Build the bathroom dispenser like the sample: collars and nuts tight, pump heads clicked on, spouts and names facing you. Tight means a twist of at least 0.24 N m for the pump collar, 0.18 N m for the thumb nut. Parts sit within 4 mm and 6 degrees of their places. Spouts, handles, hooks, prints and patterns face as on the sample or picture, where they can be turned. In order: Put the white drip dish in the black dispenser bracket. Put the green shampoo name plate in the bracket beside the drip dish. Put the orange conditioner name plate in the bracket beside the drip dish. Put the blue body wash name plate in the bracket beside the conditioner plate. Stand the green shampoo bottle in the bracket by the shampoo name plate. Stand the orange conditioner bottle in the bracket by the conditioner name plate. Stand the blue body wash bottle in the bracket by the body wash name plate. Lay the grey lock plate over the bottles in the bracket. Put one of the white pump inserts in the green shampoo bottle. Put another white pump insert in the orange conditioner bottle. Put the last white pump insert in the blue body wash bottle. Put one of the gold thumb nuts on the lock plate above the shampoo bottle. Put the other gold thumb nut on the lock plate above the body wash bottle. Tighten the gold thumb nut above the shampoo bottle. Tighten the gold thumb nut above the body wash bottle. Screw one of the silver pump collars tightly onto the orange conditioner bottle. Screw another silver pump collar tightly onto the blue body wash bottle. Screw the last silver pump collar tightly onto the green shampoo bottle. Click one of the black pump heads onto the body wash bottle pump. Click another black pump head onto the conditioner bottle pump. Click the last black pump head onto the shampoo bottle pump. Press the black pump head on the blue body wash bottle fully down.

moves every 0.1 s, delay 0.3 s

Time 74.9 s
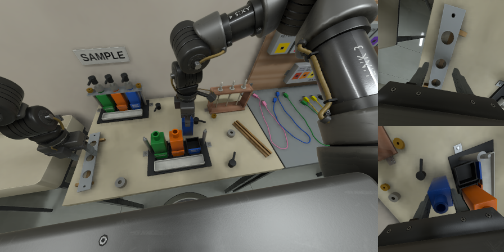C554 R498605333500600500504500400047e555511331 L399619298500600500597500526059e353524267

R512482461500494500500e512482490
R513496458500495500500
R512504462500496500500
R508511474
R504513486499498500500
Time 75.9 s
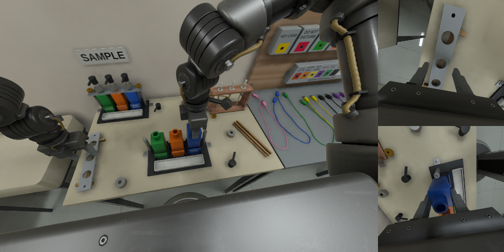C554 R504596312500600500516500401047e560500326 L399619298500600500597500526059e353524267

R500504500
R500506500
R500507500
R500506500
R500506500
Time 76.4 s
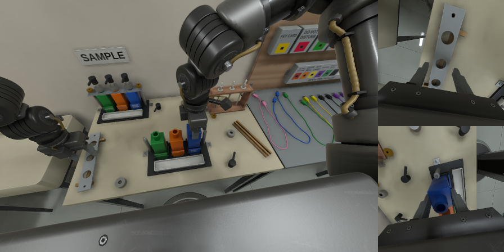C554 R504597312500600500516500401047e559501326 L399619298500600500597500526059e353524267

R500506500
R500507500
R500507500
R500506500
R500506500
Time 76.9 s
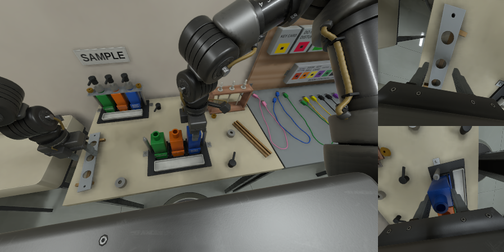C554 R504600313500600500516500401047e558503328 L399619298500600500597500526059e353524267

R501506500
R501506500
R500506500
R500506500
R500504500
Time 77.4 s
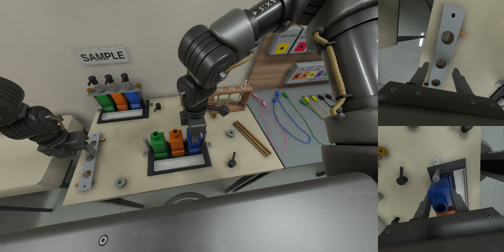C554 R504603313500600500516500401047e557506329 L399619298500600500597500526059e353524267

hold
hold
R500500500500500500508
hold
hold
hold
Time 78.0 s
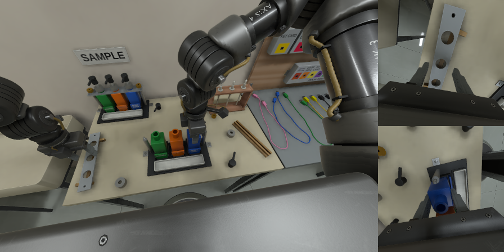C554 R504605313500600500516500401047e557507330 L399619298500600500597500526059e353524267

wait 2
R500489500 L500507501
R501476500500500500497e507480489 L499515501500501500500
R501461501e513469483 L499519501
R503452504500500500496 L499516500500500500481e498515504
R508450515500499500500 L500509500
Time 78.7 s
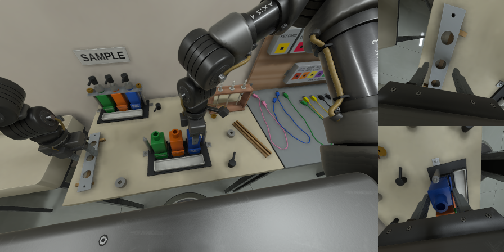C554 R504603313500600500516500401055e557507330 L399620298500600500597500526059e353524267

R517456528500499500496
R524471541
R529485550500499500496
R530495554
R530497555500498499496e519504500 L500500500500500500495
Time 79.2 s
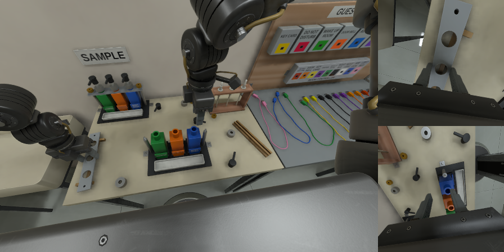C554 R509582320500600500517500401044e567493322 L398625298500600500597500526043e353529269

R530499554e513504500
R531498555501499500496e510504501
R531499555501499500500e506505503
R531500554
R529502550501499499500
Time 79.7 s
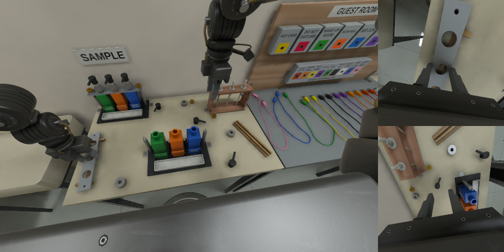C554 R522579345500600499519499402032e578494321 L398625298500600500597500526043e353529269

R525503544501499499497
R517507531
R510510518
R503509507
R501504503
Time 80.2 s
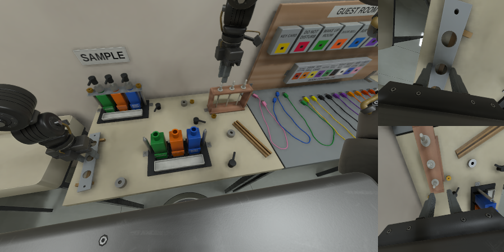C554 R536579368500600499520499402029e579497323 L398626298500600500597500526043e353529269

hold
hold
L501488500500497500500
L502475501500494500500
L509459502500487500500
L518450502500481500500
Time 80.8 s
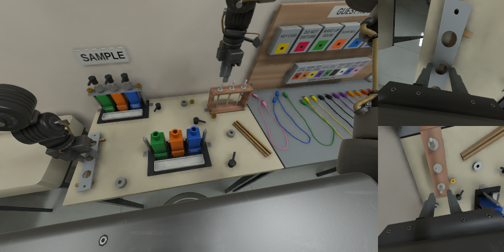C554 R537582371500600500520500402029e578500325 L398626298500600500597500526043e353529269

L531447503500477500500e520458507
L540451505500476500500e528456515
L548459506500477500500e536458522
L553465507500477500500e540462526
L556470507500476499500e544465526
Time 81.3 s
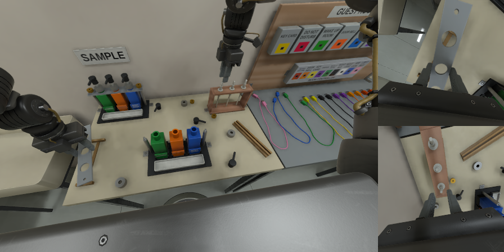C554 R537582371500600500520500402029e578500325 L404608299500600500588500547043e356517268

L558474508499476499500
L560478508500476499500
L562481508500476500500
L561483508500476500500e554479523
L562484508500476499500e555482520
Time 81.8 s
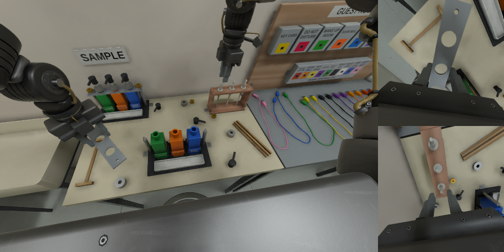C554 R537582371500600500520500402029e578500325 L429591302500600500564500577043e375499280

L562487508500476499500e555486518
L563489508500476499500e556490518
L563494508500476499500e558495518
L561500508500477499500e556500517
L554511506500478500500
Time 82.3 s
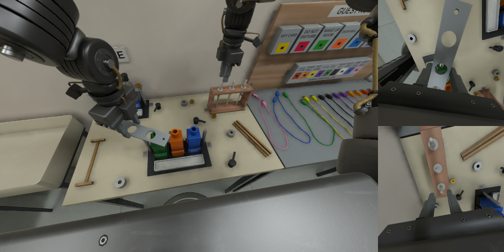C554 R537582371500600500520500402029e578500324 L458583306500600500529500596043e401489291

L543520505500481500500
L526524503501486499500
L511521502501491499500
L501513500
hold
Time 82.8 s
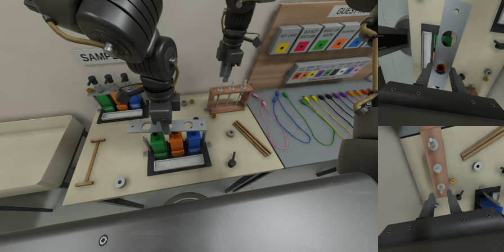C554 R537582371500600500520500402029e578500325 L484585309499600499493500600043e427490300

hold
hold
hold
L500501501
L500503501
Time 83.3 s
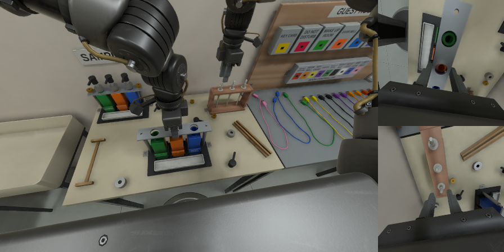C554 R537582371500600500520500402029e578500325 L488591310500600500485500599043e431495303

L501505501
L501506501
L500506500
L500506500
L500506500
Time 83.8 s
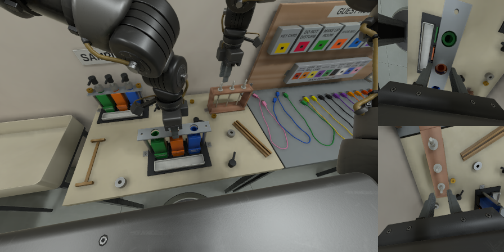C554 R537582371500600500520500402029e578500325 L488592310500600500485500599043e431495304

L500506500
L500506500
L500506499
L500506499
L500506499
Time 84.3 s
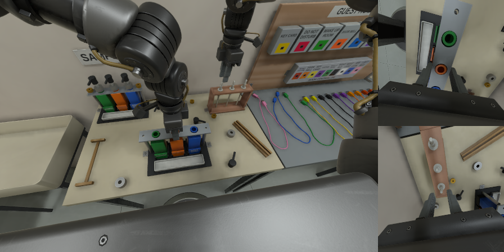C554 R537582371500600500520500402029e578500325 L488595310500600500485500599043e432498305

L500506500
L500506500
L500504500
L499502500
hold
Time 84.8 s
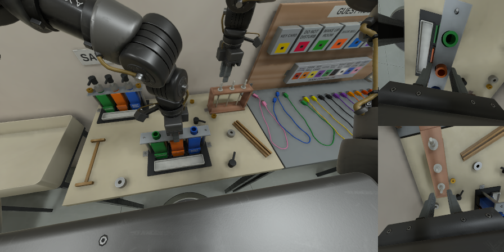C554 R537582371500600500520500402029e578500325 L488598310500600500485500599043e433500307

hold
hold
L500500500500499500510
L500500500500499500508
hold
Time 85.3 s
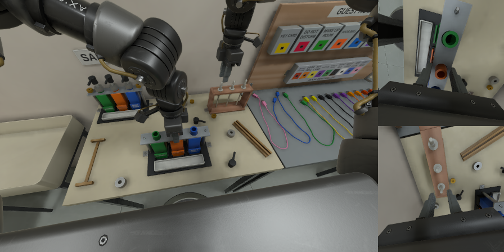C554 R537582371500600500520500402029e578500325 L488599310500600500485500599043e432501307

hold
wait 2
R499508499 L500490500
R498517499 L499480499
R498526498 L489469498500497500497e485477484
R499527499 L477465496500493500500
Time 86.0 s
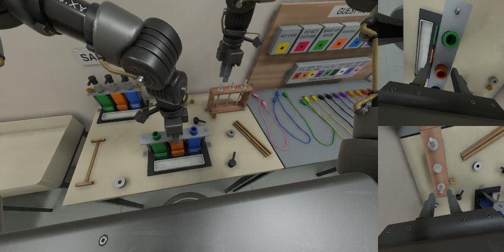C554 R537582371500600500520500402029e578500325 L488599310500600500484500599051e432501307

R500524499 L462468494500489500497
R500518500500499500480 L452475491499487500497
R499511500 L446482490499486500500
L445485491500486500500e447492474
R500501500 L445487490500486501500e448494471
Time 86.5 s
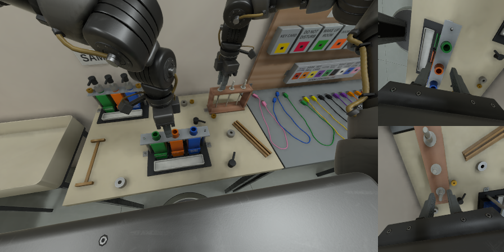C554 R537592371500600500520500402029e579506328 L480587309500600501477499597047e423492300

L445488490500487501495e449496468
L444489490499487501500e449501467
L444490491499486500500e450503464
L443490491500486500500
L444490490500486501496
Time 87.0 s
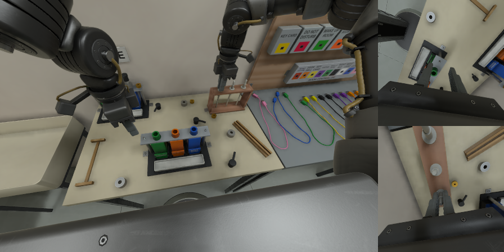C554 R537595371500600500521500402011e579507329 L454579304500600501455500589040e397489288

L444491490500487501500e460508460
L446491491499487501500e467503456
L449493492500488501500e472503458
L456494492500489501500e477507467
L467497494500492501500e483509478
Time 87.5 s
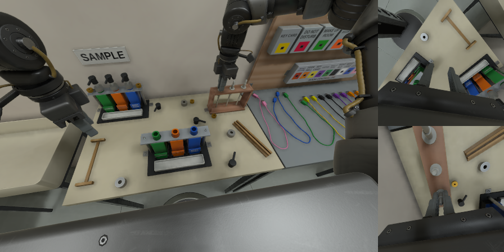C554 R537595371500600500521500402011e580507329 L428574300501600500436500577036e374492269

L477500497500494501497e489507487
L488501499
hold
hold
hold
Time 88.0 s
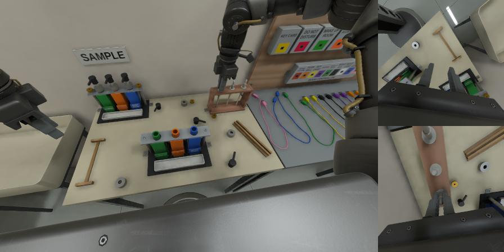C554 R537595371500600500521500402011e580507329 L409572296501600500425500566035e363495254

hold
hold
R500489500
R500478500e498485492
R500464500e496477488
R500456499e494475486
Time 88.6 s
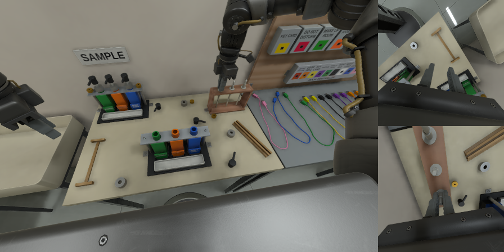C554 R537595371500600500521500402011e580507329 L407573296500600500424500565033e363495254

R500451500e492474484
R499451499e489474484
R496454497e487475484
R491458492e486477484
R479471480e487477482
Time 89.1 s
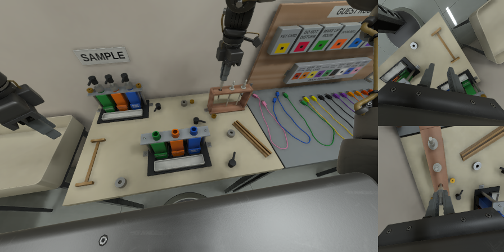C554 R537579371500600500521500402011e578498324 L408573296500600500424500565033e363495254

R467483468e490481484
R459492459e491486488
R458495458e491492493
R457496459e488493494
R457497459e484494495
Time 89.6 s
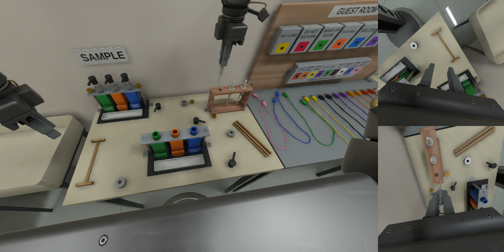C554 R530562364500600500521500402011e571487316 L407573296500600500424500565033e363495254

R457496458e481495495
R457496458e479495495
R457496458e476496495
R457497459e473496494
R457498459e471497493
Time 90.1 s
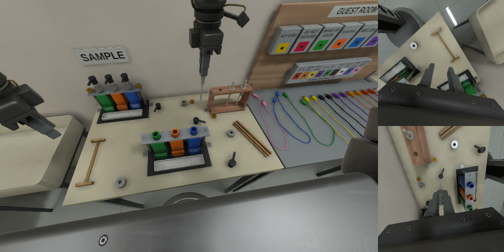C554 R510560345501600500521500402011e565483313 L407573296500600500424500565033e363495254

R457497459
R457497458
R458498459
R462500463
R467501468
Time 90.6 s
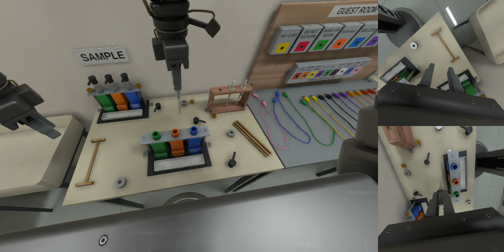C554 R489559325501600500521500402011e551481309 L408572296500600500424500565033e363495254

R477505478
R487508487
R495507495
hold
hold
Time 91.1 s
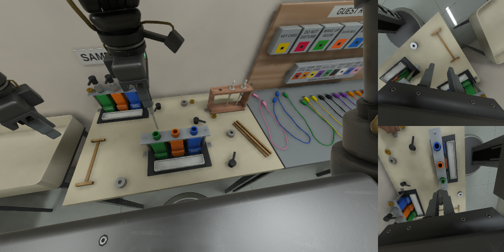C554 R473559309501600500521500402011e536481305 L408572296500600500424500565033e363495254

hold
R500509500
R500520501e499509509
R500534501e496516515
R500540501e495520517
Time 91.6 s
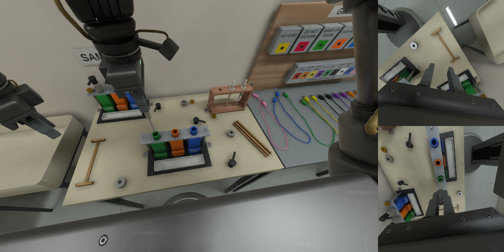C554 R471561307500600500521500402011e535482305 L408572296500600500424500565033e363495254

R500540500e494521518
R500534500
R500525500
R500519500
R500514499
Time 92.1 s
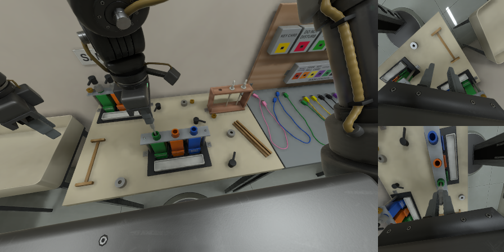C554 R471575307500600500521500402011e532490312 L408572296500600500424500565033e363495254

R501514499
R501515500
R500517501
R500517500
R500515500
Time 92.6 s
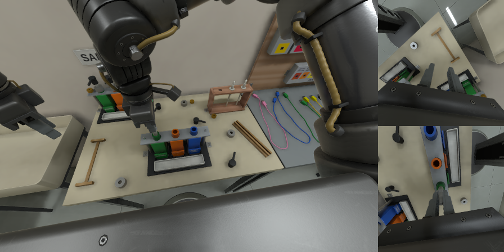C554 R471585307500600500521500402011e530496316 L408573296500600500424500565033e363495254

R500509499
hold
R501500500
hold
hold
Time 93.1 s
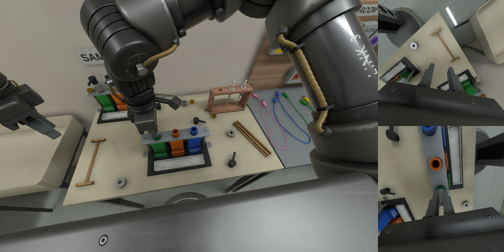C554 R471592307500600500521500402011e528500318 L408573296500600500424500565033e363495254

hold
R500500500500500500508
hold
hold
hold
hold
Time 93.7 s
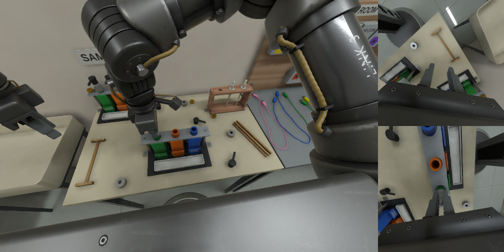C554 R471592307500600500521500402012e529500318 L408573296500600500424500565033e363495254

hold
R500489500
R501478501
R506466505e515478490
R513464510e522476491
R526470520e533480497
R537481530500500500503e541488505
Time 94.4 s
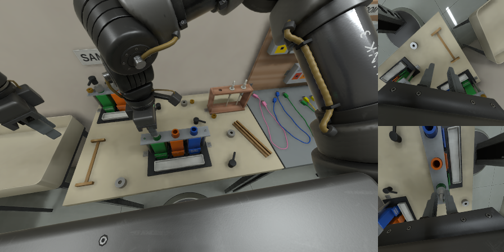C554 R471587308500600500521500402019e530498317 L408573296500600500424500565033e363495254

R545491537e546495510
R547495539e546498510
R547498538e544500508
R546499537e542502506
R546500537e541503504
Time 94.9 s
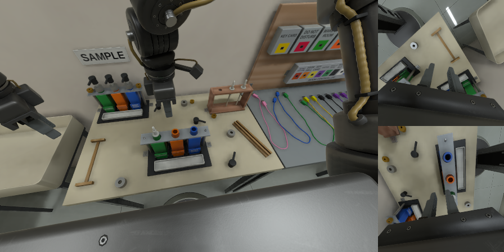C554 R486577320500600500521500402022e545491317 L408573296500600500424500565033e363495254

R546501537500500500503e538503503
R546502537
R546501538500501500504
R546502538
R546502537
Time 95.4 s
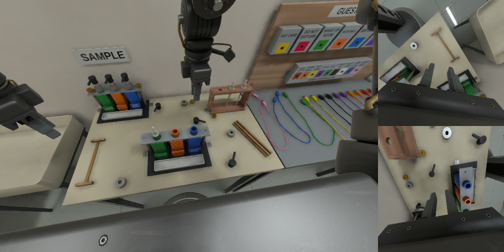C554 R508576338500600499521500402024e565492320 L408572296500600500424500565033e363495254

R546503537
R546503537e520504498
R545503537
R545503537501500499503
R541504534
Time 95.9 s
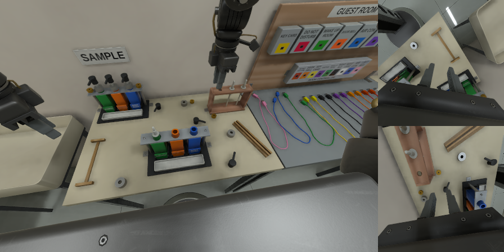C554 R530577355499600499521499402026e580495321 L407573296500600500424500565033e362495254

R536505529
R525508521501500500500
R515509512
R506507505
hold
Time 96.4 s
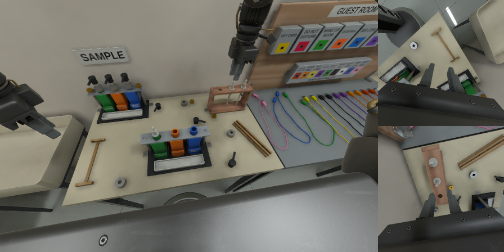C554 R549579371500600499521499402029e586498321 L407572296500600500424500565033e362495254

hold
hold
hold
R498508499
R497517499
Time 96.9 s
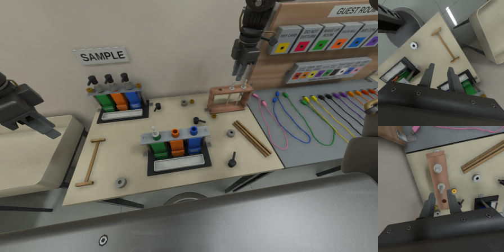C554 R552582373500600500521500402029e587500322 L408572296500600500424500565033e363495254

R498526499
R500528500
R501525499
R500519499
R500510500
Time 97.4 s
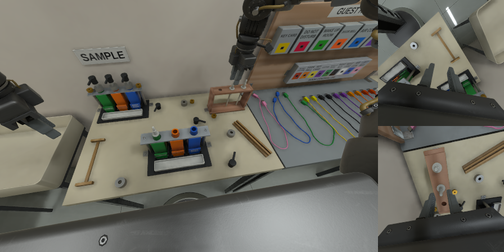C554 R551588373500600500521500402029e588503324 L408572296500600500424500565033e363495254

hold
R500501500
R500500500500500500481
hold
hold
hold
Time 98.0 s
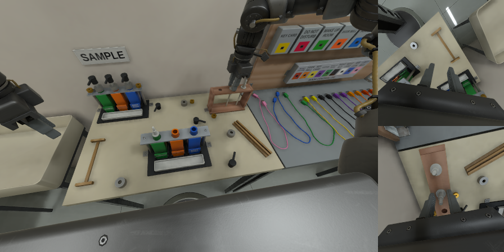C554 R551595373500600500521500402029e589507326 L408572296500600500424500565033e363495254

hold
R500500500500500500497
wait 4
R500488499
R500476499
R500461500
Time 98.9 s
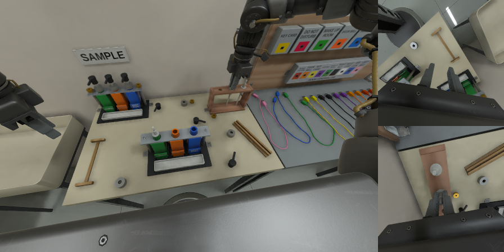C554 R551595373500600500521500402010e589507326 L408572296500600500424500565033e363495254

R500453500
R500447500
R499448498
R492454492e484471484
R484463484e484470481
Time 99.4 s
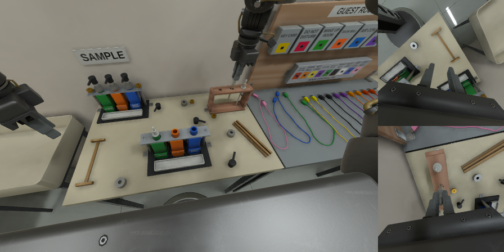C554 R551580373500600500520500402010e588501323 L407572296500600500424500565033e363495254

R472475472e489475482
R462486462e494483486
R456493456
R456495455e492488491
R455496455e487486489
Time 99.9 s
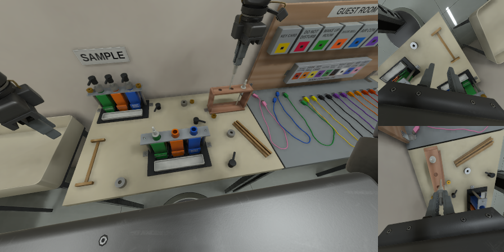C554 R544562366500600500520500402010e581488315 L408573296500600500424500565033e363495254

R455496455e484487490
R454496454e481490494
R454496454e479493496
R455497455e476494497
R455498455e473495496
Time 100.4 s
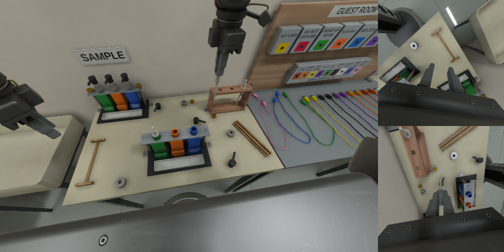C554 R523560345500600501520501402010e577482310 L408572296500600500424500565033e363495254

R455497456
R455498455
R458499458
R464501464
R475505475
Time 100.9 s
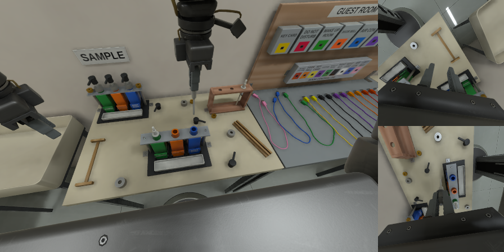C554 R501558323500600501520501402010e565478308 L407572296500600500424500565033e363495254

R485508485
R494507494
hold
hold
hold
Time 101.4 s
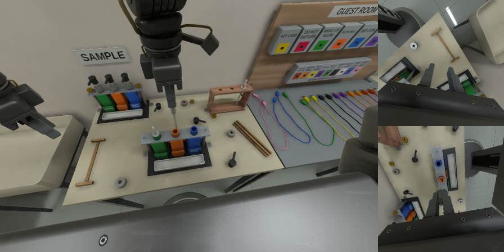C554 R488560310500600500520500402010e552478307 L408572296500600500424500565033e363495254

R500509499
R500520500e496508508
R500533500e493514514
R500540501e491518517
R500540500
